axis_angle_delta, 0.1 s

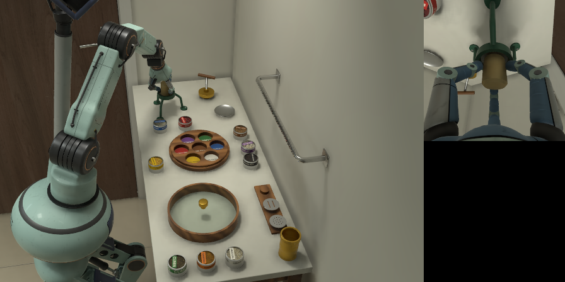R 304 564 125, 21 35 -91, -50 84 21, 48, tips 0 -32 146, 27 16 146, -29 16 147. Base. Camera 152 -1235 1247, 15 77 -62, 98 -18 2

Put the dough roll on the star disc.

position: 0.0 0.0 0.0; gripper: 6.0; thumb: 0.0 -0.6 0.0; index: 0.6 0.3 0.0; middle: -0.4 0.3 0.0
base: 0.0 0.0 0.0
